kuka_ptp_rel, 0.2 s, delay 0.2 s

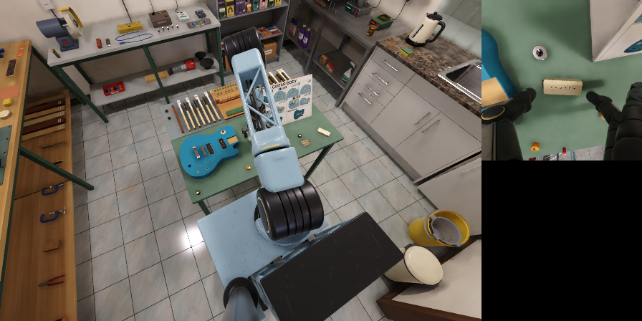R joints 14 70 -16 93 39 22 54, 656 -292 57, -1 -2 -100, -36 -93 2, 94, tips 0 -60 176, 30 123 159, 0 58 178, -30 125 157. Torso joints 819. Camera -2 171 1113, 43 -23 -87, -48 -88 0

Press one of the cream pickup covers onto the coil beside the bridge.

GRIP(94.9)
